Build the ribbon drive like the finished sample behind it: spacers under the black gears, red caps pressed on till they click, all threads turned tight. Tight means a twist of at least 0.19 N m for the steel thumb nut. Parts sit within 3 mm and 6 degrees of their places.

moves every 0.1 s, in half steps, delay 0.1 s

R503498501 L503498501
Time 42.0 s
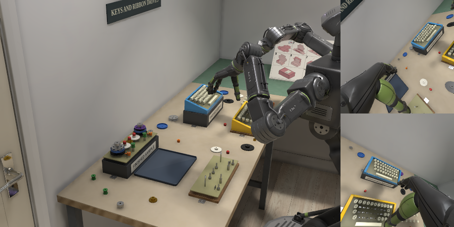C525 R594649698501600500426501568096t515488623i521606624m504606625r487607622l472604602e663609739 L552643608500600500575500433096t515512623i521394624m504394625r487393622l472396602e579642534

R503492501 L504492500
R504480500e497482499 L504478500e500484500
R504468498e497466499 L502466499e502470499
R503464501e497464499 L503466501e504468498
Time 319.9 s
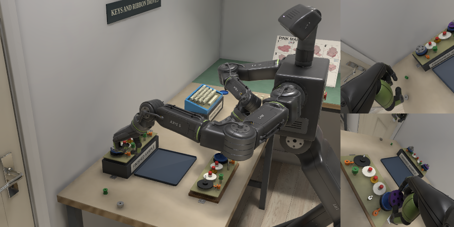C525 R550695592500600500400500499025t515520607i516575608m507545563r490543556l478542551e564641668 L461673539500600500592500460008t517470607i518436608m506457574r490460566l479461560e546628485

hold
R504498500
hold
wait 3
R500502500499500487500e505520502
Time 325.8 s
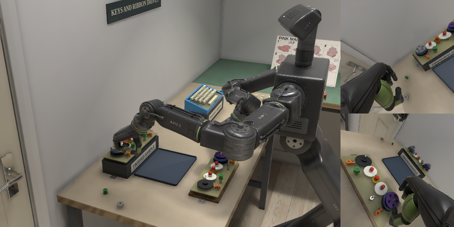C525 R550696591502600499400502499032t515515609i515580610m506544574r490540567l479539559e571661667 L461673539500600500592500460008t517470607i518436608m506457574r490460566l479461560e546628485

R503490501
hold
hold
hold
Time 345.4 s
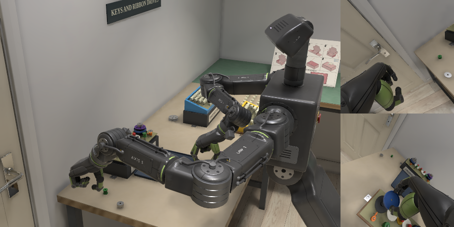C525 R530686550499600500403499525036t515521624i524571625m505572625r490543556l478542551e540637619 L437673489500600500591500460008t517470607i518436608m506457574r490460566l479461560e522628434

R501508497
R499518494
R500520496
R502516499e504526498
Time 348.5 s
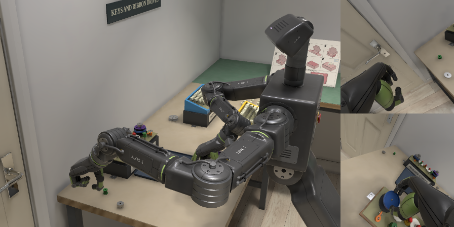C525 R530696550499600496403500525036t515521624i524571625m505572625r490543556l478542551e543646621 L437673489500600500591500460008t517470607i518436608m506457574r490460566l479461560e522628434

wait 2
R503498501
hold
R503500501
R503506501
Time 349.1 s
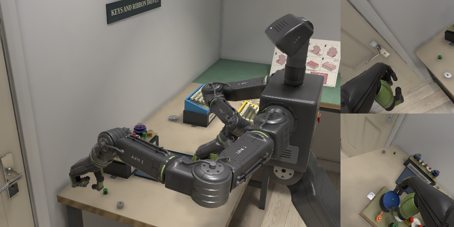C525 R530697550499600496403500525036t515521624i524571625m505572625r490543556l478542551e543647621 L437673489500600500591500460008t517470607i518436608m506457574r490460566l479461560e522628434

R503512501
R503512501
R503510501
R503506501
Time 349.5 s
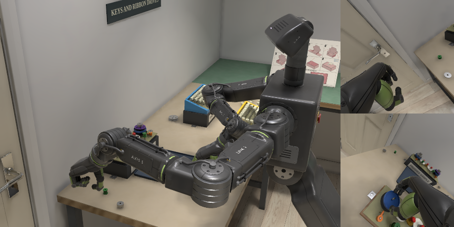C525 R530700550499600496403500525036t515521624i524571625m505572625r490543556l478542551e543648621 L437673489500600500591500460008t517470607i518436608m506457574r490460566l479461560e522628434

R503502501
R503500501
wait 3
Rt501512497i499496499m501495498r500499502l501499501
Rt500502499i500502500m501501500r500496504l501499503
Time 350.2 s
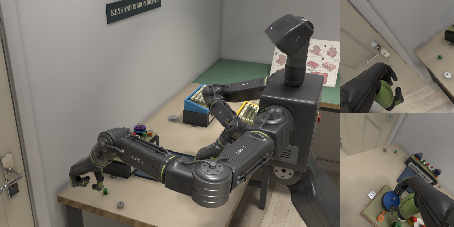C525 R530701550499600496403500525036t515521624i524571625m505572625r490543556l478542551e544649621 L437673489500600500591500460008t517470607i518436608m506457574r490460566l479461560e522628434

Rt500495500i500507500m501506500r500498508l501498504
Rt500493500i500507500m500506500r500499507l501498507
Rt500493501m500505501r500500505
Rt500497500l500499504
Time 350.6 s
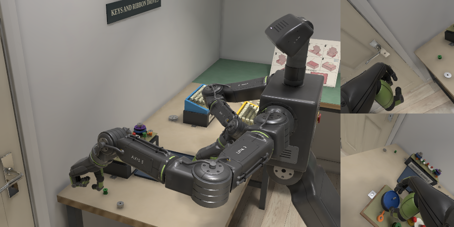C525 R530701550499600496403500525046t515516624i524578625m506578625r490540564l479539557e544649621 L437673489500600500591500460008t517470607i518436608m506457574r490460566l479461560e522628434

Rr500500501
Rr500500501
R503490501
R503480501
R502470499
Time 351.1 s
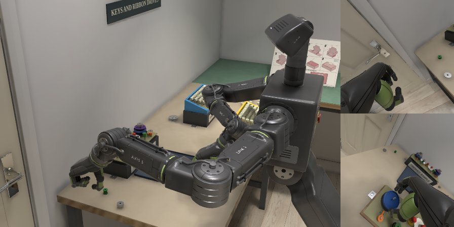C525 R530700550499600496403500525049t515515624i524579625m506579626r490540566l479539560e544649621 L437673489500600500591500460008t517470607i518436608m506457574r490460566l479461560e522628434

R502468499
R503474501e495484498
R503482501e496486500
R503490501
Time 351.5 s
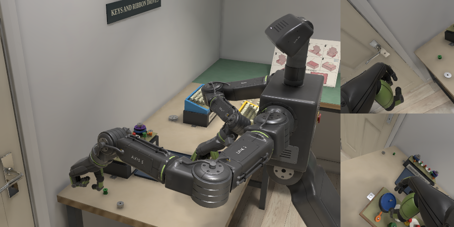C525 R530694550499600496403500525049t515515624i524579625m506579626r490540566l479539560e543646621 L437673489500600500591500460008t517470607i518436608m506457574r490460566l479461560e522628434

hold
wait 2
Rt500497501i500504501m500495498
Rt500489502i497513502m499479487
Rt500480500i495521500m499467468
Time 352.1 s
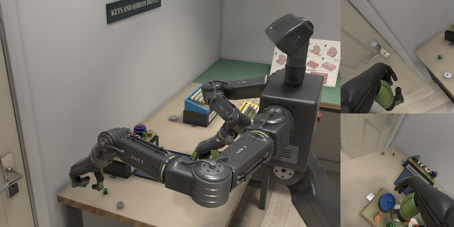C525 R530693550499600496403500525049t515514624i524580625m506578625r490540566l479539560e543645621 L437673489500600500591500460008t517470607i518436608m506457574r490460566l479461560e522628434

Rt500478498i494520498m500472458
Rt500483498i494514497m501485467
Rm501497480
Rm500499492
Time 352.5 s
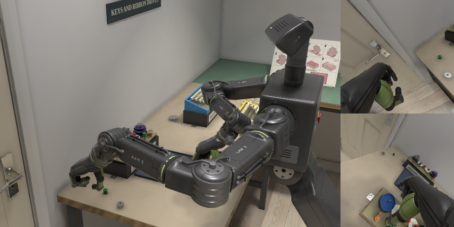C525 R530693550499600496403500525067t515491624i517603625m506544583r490540566l479539560e543645621 L437673489500600500591500460008t517470607i518436608m506457574r490460566l479461560e522628434

Rm500500496
Rm500500498
hold
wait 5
R501490513500502500500t500511502i500495502e498478510
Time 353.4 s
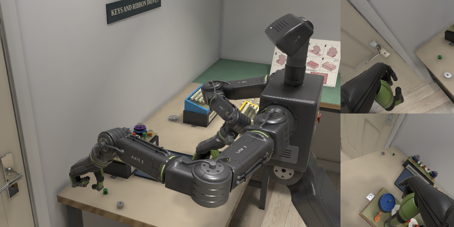C525 R530693550499600496403500525072t515488623i515606624m506543574r490540566l479539560e543645621 L437673489500600500591500460008t517470607i518436608m506457574r490460566l479461560e522628434

R498482527500506500500t500517500i500488502e498460520
R495480550500512500500t500517497e506462541
R491484571500516500500t500512492i500488497
R487484588500520500500t501512484i500490491
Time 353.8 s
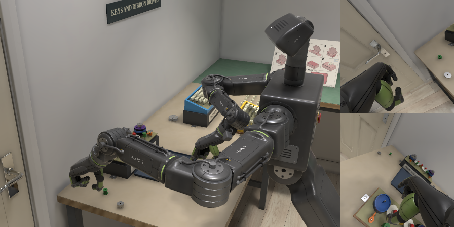C525 R529691555499600496405500530051t515503623i515595626m506543574r490540566l479539560e543639626 L437673489500600500591500460008t517470607i518436608m506457574r490460566l479461560e522628434

R486486600500522500500t500507488i500488484e540468579
R485488607502524499500t500505492i500495491e544450579
R485488602502524499500i500497492e549464570
R485490602502524499500t500502499i500499501e557482567
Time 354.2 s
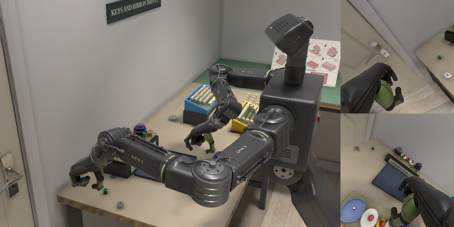C525 R525688576498600496411500545033t516514609i515581612m506543574r490540566l479539560e552633643 L437673489500600500591500459008t517470607i518436608m506457574r490460566l479461560e522628434

R486492604500526500500t500506499i501494500m500500498r500500498l500501498e562488565
R486492606500526500500t500501500i500498500m500501500r500500499l500500499e564488559
R486492604502524499500t500504499i501494497m500500498r500500498l500500498e561486550
R484492605502524499500t500506499i501493497m500500497r500500497l501500497
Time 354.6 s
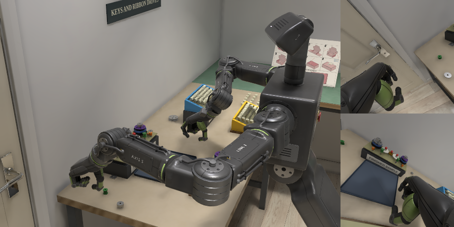C525 R521687598498600497421501561027t516519608i516577612m506544573r490540565l479539559e565629657 L437673489500600500591500460008t517470607i518436608m506457574r490460566l479461560e522627434

R484492605502524499500t500507499i501493498
R484492605502524499500t500495501i500505499m500500502r500500502l500500502
R484496605500524500500t500492501i499508499r500500502l500500502
R485496602500524500500r500500502
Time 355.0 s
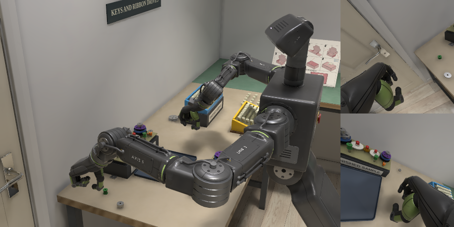C525 R517685621499600498433501574020t516523607i517572609m506544571r490540563l479539557e578628666 L437673489500600500591501460008t517470607i518436608m506457574r490460566l479461560e522628434

R486496604502524499500r500500502l500500501
R486496604502526499500
R486496604500526500500l500500501
R486498604500524500500
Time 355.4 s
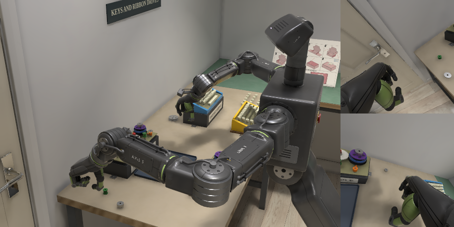C525 R513685644499600498448501585031t516515608i516579608m506544574r490540566l479539559e587628670 L437673489500600500591500460008t517470607i518436608m506457574r490460566l479461560e522628434

R486498604503524501500
R484498605503524501500e503496501
R485498602502524499500e497494499
R485500602502524499500e485498496
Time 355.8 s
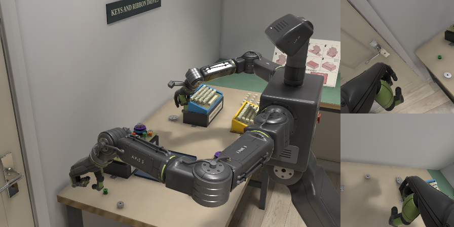C525 R509685666499600499464501593031t516515608i516579608m506544574r490540566l478539559e590628672 L437673489500600500591500460008t517470607i518436608m506457574r490460566l479461560e522628434

R485502602500524500500e480500493
R485506602500524500500
R486508600503524501500
R488520583502520499500
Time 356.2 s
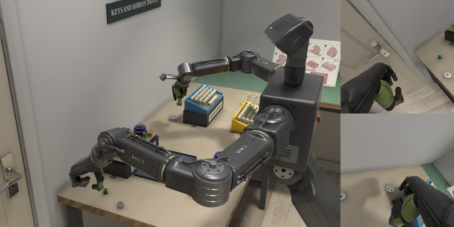C525 R505686689500600498482502598031t516515608i516579608m506544574r490540566l478539559e587628670 L437673489500600500591500460008t517470607i518436608m506457574r490460566l479461560e522628434

R490530567502516499500
R493552549501512502500
R495570535501508502500
R499576522502506499500
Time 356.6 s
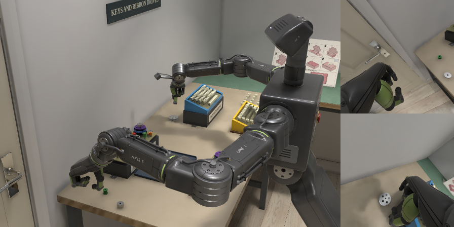C525 R503693704500600499495501600031t516515608i516579608m506544574r490540566l478539559e579632667 L437673489500600500591500460008t517470607i518436608m506457574r490460566l479461560e522628434

R498568516502504499500
R500550511501502502500
R501534506501502502500
R503518501
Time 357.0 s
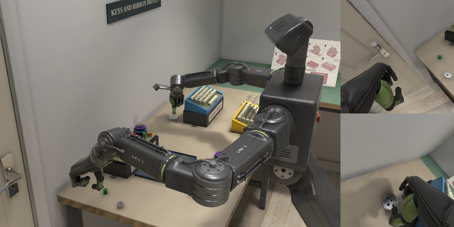C525 R502708709501600499498501600031t516515608i516579608m506544574r490540566l479539559e575640663 L437673489500600500591500460008t517470607i518436608m506457574r490460566l479461560e522628434

R502508499
hold
hold
hold
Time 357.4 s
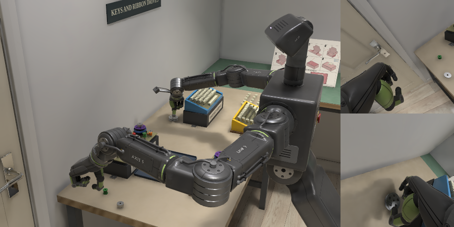C525 R502710709500600499499501600031t516515608i516579608m506544574r490540566l479539559e574641662 L437673489500600500591500460008t517470607i518436608m506457574r490460566l479461560e522628434

hold
hold
R504498498
hold
hold
hold
R502498499
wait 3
R504508498e494498496
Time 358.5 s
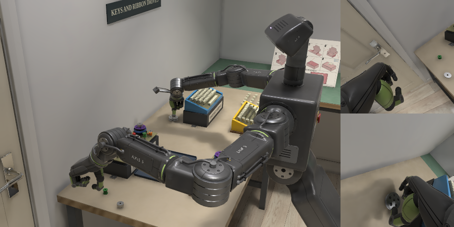C525 R502710709500600499499501600031t516515608i516579608m506544574r490540566l479539559e574641662 L437673489500600500591500460008t517470607i518436608m506457574r490460566l479461560e522628434

R505516496
R503520497
R504522498
R502516499
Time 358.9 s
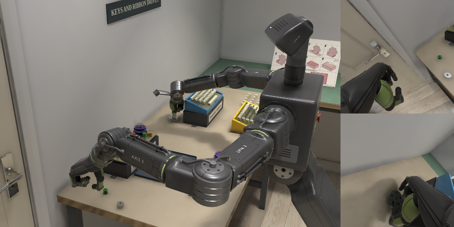C525 R502714708501600499499501600031t516515608i516579608m506544574r490540566l479539559e573642662 L437673489500600500591500460008t517470607i518436608m506457574r490460566l479461560e522628434

R503508501
hold
hold
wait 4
Rt501504499i501495500
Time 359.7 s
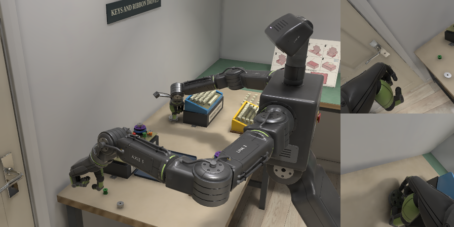C525 R502716708500600499499501600031t516515608i516579608m506544574r490540566l478539559e573644661 L437673489500600500591500460008t517470607i518436608m506457574r490460566l479461560e522628434

hold
Rt500503499i500498500
R504498498t499503500i500497499m500500499r500500499
Rt500508499i501492497m500500497r500500497l501500497
Rt501511498i502488496
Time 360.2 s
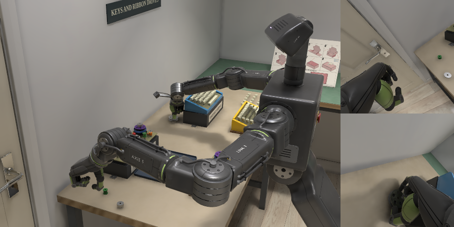C525 R502716708500600499499501600028t516517607i516577608m506544573r490540566l479539559e573643661 L437673489500600500591500460008t517470607i518436608m506457574r490460566l479461560e522628434

R503498501t501511498m500500497r500500497
Rt501511497m500500497r500500497l501500498
R503502501t501507498i501494499m500500497r500500497l500500498
Rt501503499i500497500m500500497r500500497l500500498
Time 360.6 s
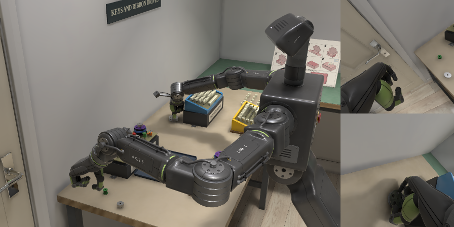C525 R502716708500600499499501600025t516519607i517574607m506544569r490540562l479539556e573643661 L437673489500600500591500460008t517470607i518436608m506457574r490460566l479461560e522628434

Rr500501499l500501499
hold
R504500500m500500501l500501501
hold
hold
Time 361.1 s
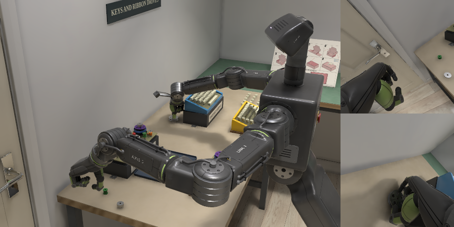C525 R502716708500600499499501600025t516519607i516574607m506544568r490540561l479540555e573643661 L437673489500600500591500460008t517470607i518436608m506457574r490460566l479461560e522628434

R502492499
R504480498
R503464497
R504452490501498502500
